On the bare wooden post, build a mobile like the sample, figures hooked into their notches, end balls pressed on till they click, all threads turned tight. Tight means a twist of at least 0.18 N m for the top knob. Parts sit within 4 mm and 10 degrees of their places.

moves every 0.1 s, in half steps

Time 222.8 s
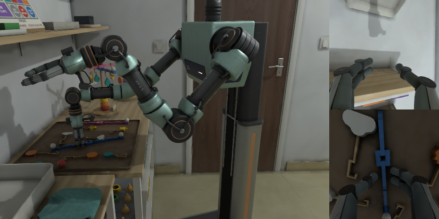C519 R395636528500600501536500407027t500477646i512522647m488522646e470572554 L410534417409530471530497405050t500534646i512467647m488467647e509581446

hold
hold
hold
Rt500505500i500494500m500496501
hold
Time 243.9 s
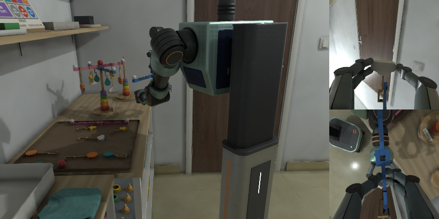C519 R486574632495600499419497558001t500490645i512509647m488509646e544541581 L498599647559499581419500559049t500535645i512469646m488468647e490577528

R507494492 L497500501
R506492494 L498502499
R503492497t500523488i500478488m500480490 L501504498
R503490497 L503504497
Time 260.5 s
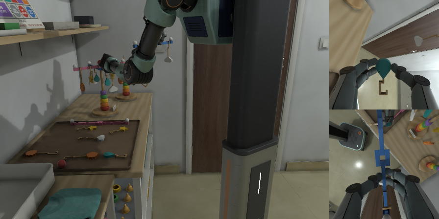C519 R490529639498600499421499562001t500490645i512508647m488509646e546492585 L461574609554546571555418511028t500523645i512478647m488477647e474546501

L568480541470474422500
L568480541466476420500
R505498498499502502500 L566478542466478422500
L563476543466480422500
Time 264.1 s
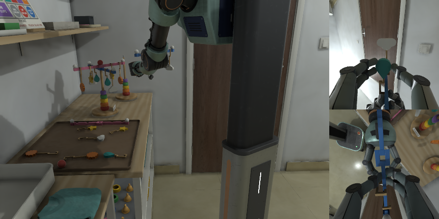C519 R492541638497600498422499562001t500490645i512508647m488509646e548503583 L496559641563499577423495563028t500523645i512478647m488477647e489537524

R507494492 L496498501
R506492494 L498502499
R504492495 L501504498
R503490497 L501504496
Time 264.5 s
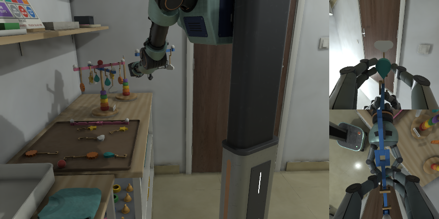C519 R493540637497600498422499562001t500490645i512508647m488509646e548504582 L496560641563499577423495563028t500523645i512478647m488477647e487535525

R503490497 L501502496
R503492497 L501502496
R503494497 L503500497
hold
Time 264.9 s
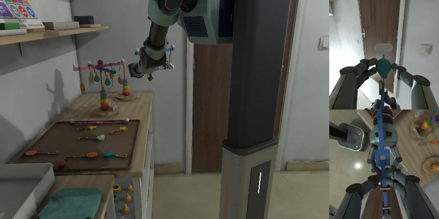C519 R493539637497600498422499562001t500490645i512508647m488509646e548503582 L496561641563499577423495563028t500523645i512478647m488477647e487534526

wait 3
Lt500493498
hold
hold
Lt500497499i500504499m500503499
Lt500499500i500501500m500500501
Lt500501500i500498500m500498500
Lt500502500i500497500m500497500
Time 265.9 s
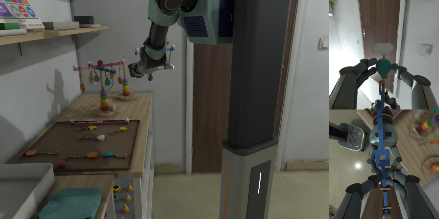C519 R493539637497600498422499562001t500490645i512508647m488509646e548503583 L496561641563499577423495563031t500524646i512476647m488476647e487535526

Lt500504500i500496500m500496500
Lt500506500i500494500m500494500
Lm500496500
hold
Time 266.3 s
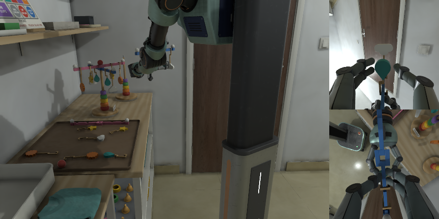C519 R493539637497600498422499562001t500490645i512508647m488509646e548503583 L496561641563499577423495563042t500530646i512471647m488470647e487535526

hold
hold
hold
hold
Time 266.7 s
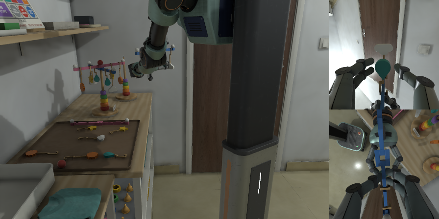C519 R493539637497600498422499562001t500490645i512508647m488509646e548503583 L496561641563499577423495563043t500531646i512470647m488470647e487535526

L497496490t500502500i500498500m500498500
L493496485
L484500473i500499500
R501496496501500498500 L475502462501500503500
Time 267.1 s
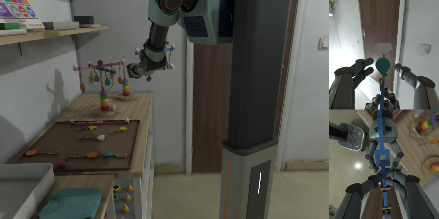C519 R493539637497600498422499562001t500490645i512508647m488509646e548503583 L493561638563499578423495563047t500532646i512469647m488469647e487537523

L468516446501502509500
L464528434500504517500
L458544420500506525500
R503498497501500498500 L454554408499508534500
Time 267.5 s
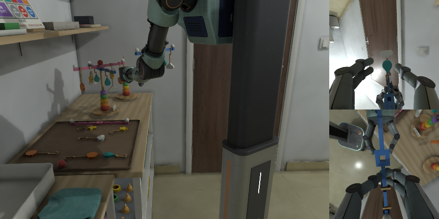C519 R493539637498600498422500562001t500490645i512508647m488509646e548503583 L484569623565509576426484565047t500532646i512469647m488468647e485544512

L454556401497510539500
R503498497501500498500 L453556399496512543500
L455554399497512545500
L457552400495512545500
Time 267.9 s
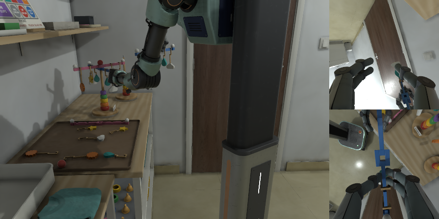C519 R493539637500600499422501562001t500490645i512508647m488509646e547502583 L475580604565529570438466571047t500532646i512469647m488468647e480550497

L455552397492512548500
L456550402490514547500
L456550402487514544500
L456550402485514543500
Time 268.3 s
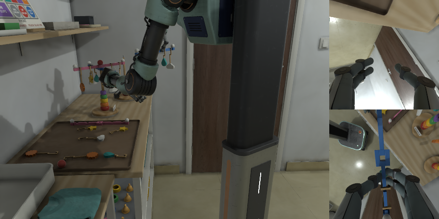C519 R493539637500600499422501562001t500490645i512508647m488509646e547502583 L464594580555558560462454580047t500532646i512469647m488468647e477553481

L457550400483514543500
L457550398481512542500
L457548398480512538500
L458548396479512537500
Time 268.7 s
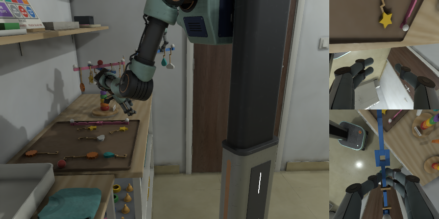C519 R493539637500600499422501562001t500490645i512508647m488509646e547502583 L454606558539580545483458589047t500532646i512469647m488468647e474552466

L460546395477512534500
L460544395476512532500
L461542393474512531500
L462540396475512529500
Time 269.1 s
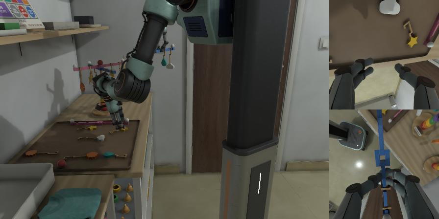C519 R493539637500600499422501562001t500490645i512508647m488509646e547502583 L444616534522594527500473596047t500532646i512469647m488468647e473549453

L464536392474512527500
L464532392472512524500
L466528393472512524500
L469524400476510521500
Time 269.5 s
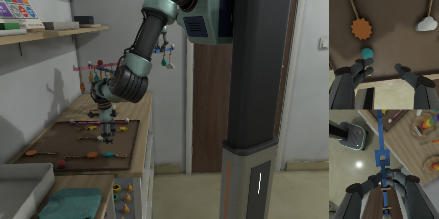C519 R493539637500600499422501562001t500490645i512508647m488509646e547502583 L436623511506600507512493599047t500532646i512469647m488468647e472545442

L479514427482508515500
L487508451486506510500
L495502477
hold
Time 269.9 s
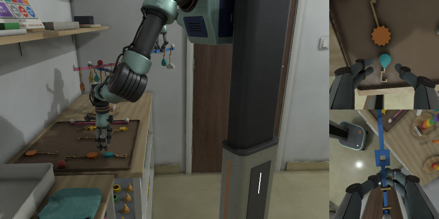C519 R493539637500600499422501562001t500490645i512508647m488509646e547502583 L433625502500600498516502599047t500532646i512469647m488468647e472543437

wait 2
Ri500479489
hold
L504498501
hold
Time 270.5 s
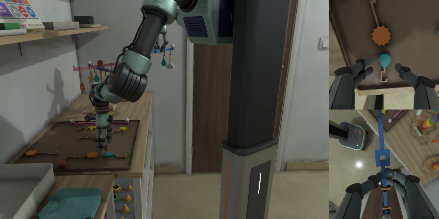C519 R493539637500600499422501562001t500490645i512508647m488509646e547502583 L433625502500600498515502599047t500532646i512469647m488468647e472543437

hold
hold
L503502499
L503508499
L504518501499500502500
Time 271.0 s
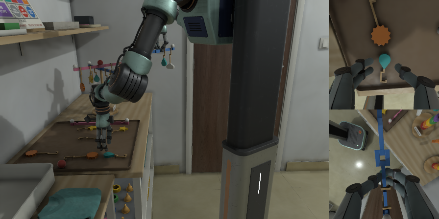C519 R493539637500600499422501562001t500490645i512508647m488509646e547502583 L433626502500600498515502599047t500532646i512469647m488468647e472543438

L504526501
L504530501
L502532501
L504528499
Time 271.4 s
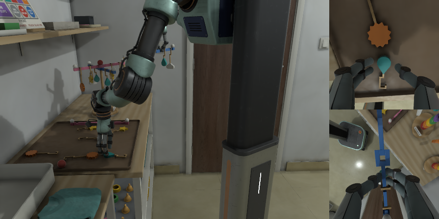C519 R493539637500600499422501562001t500490645i512508647m488509646e547502583 L433633503500600498515502599047t500532646i512469647m488468647e475546442

L504522499
L503514499
L501506498
L503502499
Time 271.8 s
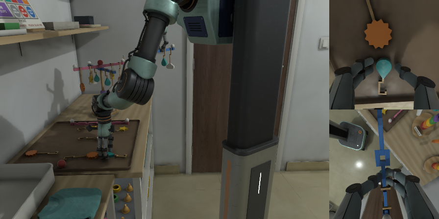C519 R493539637500600499422501562001t500490645i512508647m488509646e547502583 L433637503500600498515502599047t500532646i512469647m488468647e476548444

hold
R503498499
hold
Lt500496500i500505500m500505500
Lt500488500i500512500m500513500
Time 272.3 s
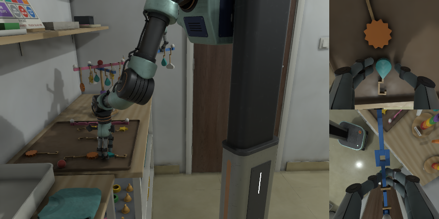C519 R493539637500600499422501562001t500490645i512508647m488509646e547501583 L433637503500600499516501599045t500532645i512470647m488469647e476548444

Li500512500
Lt500498499i500502499m500502499
Lt500496498i500503498m500504498
Lt500492498i500505498m500506498
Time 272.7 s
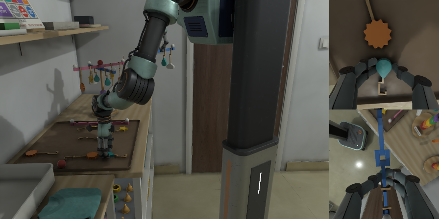C519 R493539637500600499422501562001t500490645i512508647m488509646e547502583 L433637503500600498516502599031t500525645i512477646m488477646e476548444

Lt500492498m500505499
L503494499
L503488497i500505499m500505498
R506498500 L503472499
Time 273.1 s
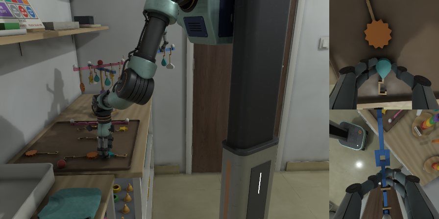C519 R493539637500600499422501562001t500490645i512508647m488509646e547502583 L433636503500600498515502599029t500524645i512478646m488478646e476547443

R508500503 L502456501m500506499
R511502504 L504442508503498499500
R514504507 L512436521506496496500
R517506512 L521444548514494490500
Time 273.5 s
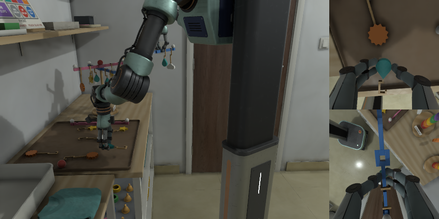C519 R494540638500600499422501562001t500490645i512508647m488509646e548502583 L434625505501600500514500599029t500524645i512478646m488478647e473544439

R520510515 L533454575520492484500
R521512518 L541464595524490479500
R524512521 L548466606528488476500
R524510521 L550464606530486475500
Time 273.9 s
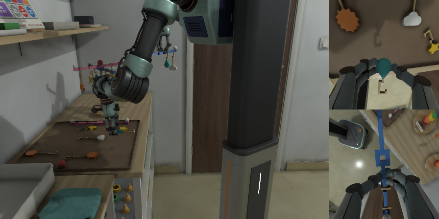C519 R498542642500600499422501562001t500490645i512508647m488509646e550503586 L442617525514597518505481598029t500524645i512478646m488478647e473547445

R522510516 L551464603529486472500
R519508511 L552462601528486468500
R516506508 L555458602527486465500
R511502504500498500500 L554458600526484462500
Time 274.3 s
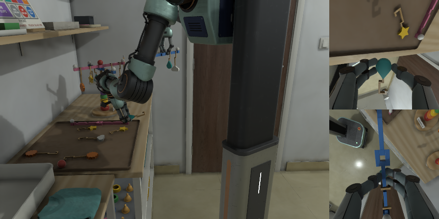C519 R501545646500600499422501562001t500490645i512508647m488509646e552503587 L453609547533586540489462592029t500524645i512478646m488478647e475551456

R508500503 L554458600523484459500
L555456598522484455500
R504498499 L556452600521482452500
L553454597519482452500
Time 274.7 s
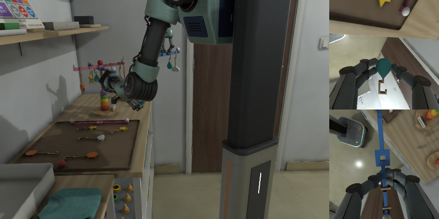C519 R502545647500600499421501562001t500490645i512508647m488509646e553503588 L465599569551564557464456582029t500524645i512478646m488478647e479554469

L554452600517482446500
L551452596513482445500
L550450600511482445500
L550450600509484444500
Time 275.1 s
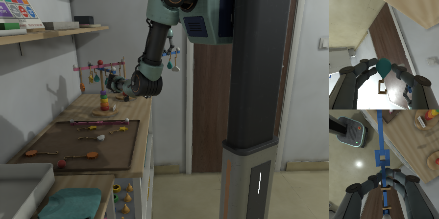C519 R502545646500600499421501562001t500490645i512508647m488509646e553503588 L476589592563534570438468571029t500524645i512478646m488478647e483554485

L548452598507486445500
L549450596505488449500
L544452585503490456500
L535462563501492466500
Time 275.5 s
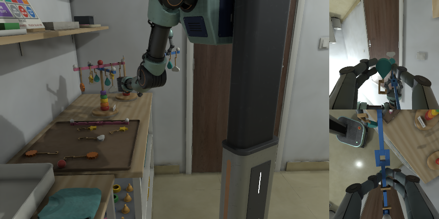C519 R502545647500600499421501562001t500490645i512508647m488509646e553504588 L486578613564507577424492564029t500524645i512478646m488478647e487550501

L523476538499496478500
L512488515500498489500
hold
hold
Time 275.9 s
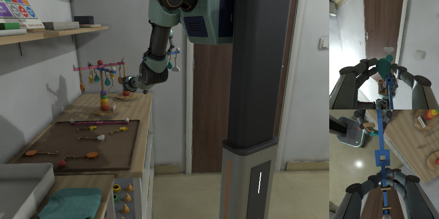C519 R502545647500600499421501562001t500490645i512508647m488509646e553504588 L488575618563500578422500563029t500524645i512478646m488478647e488548506

hold
hold
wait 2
L499498496
hold
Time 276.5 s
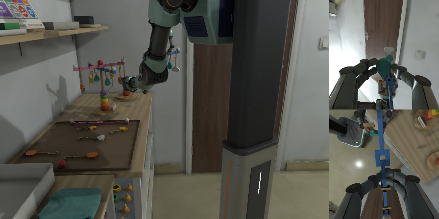C519 R502545647500600499421501562001t500490645i512508647m488509646e553504588 L488575618563500578422500563029t500524645i512478646m488478647e488548506

L501496496
hold
hold
R503500497
R503504497 L503498499502500501500
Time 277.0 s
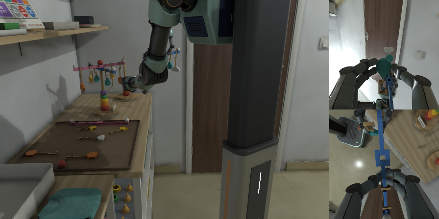C519 R502545647500600499421501562001t500490645i512508647m488509646e553504588 L488575618563500578422500563029t500524645i512478646m488478647e488548506

R504512495 L501498498504498501500
R504518495502500501500 L501496498504498499500
R503522497
R503524497
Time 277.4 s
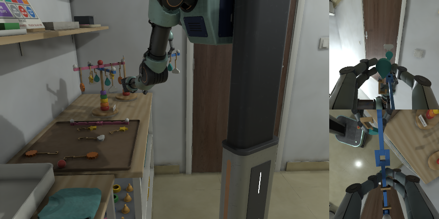C519 R502549647500600499421500562001t500490645i512508647m488509646e553506587 L488575618562498579421499562029t500524645i512478646m488478647e488548506

R504530495
R503530497 L503498499502498501500
R504524495 L501498498
R506518494 L499498497500500500500
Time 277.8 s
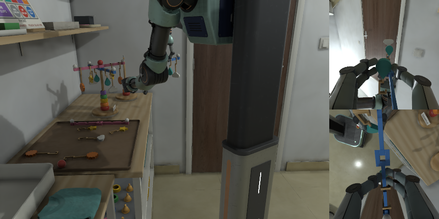C519 R502556646500600499421500562001t500490645i512508647m488509646e554508586 L488575618561498579421498561029t500524645i512478646m488478647e488548505

R507508492 L496498501
R509500493 L495498502
R510498491 L495496502
R510498491 L495496502
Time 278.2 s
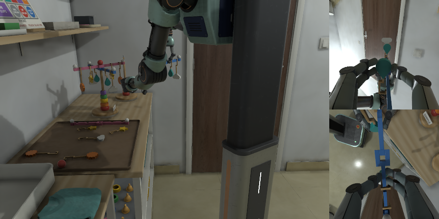C519 R503557645500600499421500562001t500490645i512508647m488509646e555511585 L487575619561498579421499561029t500524645i512478646m488478647e487548507

R509494493 L495498502
R506494494 L496500501
R506492496 L498502499
R504490495 L501504498
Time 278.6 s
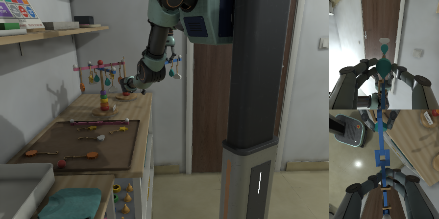C519 R504557645499600499421500562001t500490645i512508647m488509646e555513584 L486575620562498579421499561029t500524645i512478646m488478647e485547508

R503490497 L501504498
R503490497 L501504498
L503502499
R503494497 L503502497
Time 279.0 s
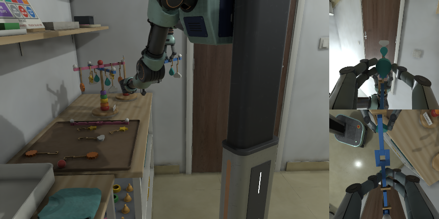C519 R505555644499600499421500562001t500490645i512508647m488509646e555513584 L485577620561498579421499561029t500524645i512478646m488478647e485546509

hold
R501496496
hold
hold
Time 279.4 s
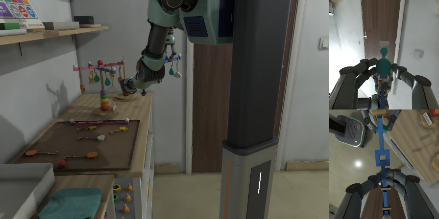C519 R505555644500600499421500562001t500490645i512508647m488509646e555513584 L486577620561498579421499561029t500524645i512478646m488478647e485546509

hold
hold
Lt500495499i500503499m500505498
Lt500498500i500501500m500502500
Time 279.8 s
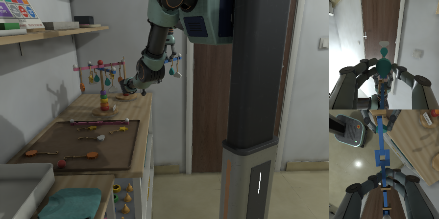C519 R505555644500600499421500562001t500490645i512508647m488509646e555513584 L486577620561498579421499561029t500524645i512478646m488478647e485546509

Lt500501500i500499500m500499500
Lt500502500i500498500m500498500
Lt500503500i500496500m500496500
Lt500504500i500495500m500495500
Lt500505500i500494500m500493500
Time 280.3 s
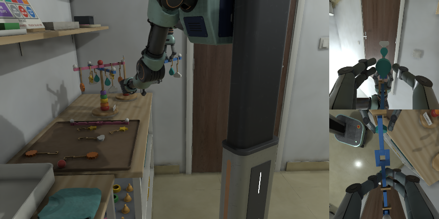C519 R504555644500600499421500562001t500490645i512508647m488509646e555513584 L486577620561498579421499561036t500527645i512474646m488474647e485546509

Lm500495500
hold
hold
Li500499500
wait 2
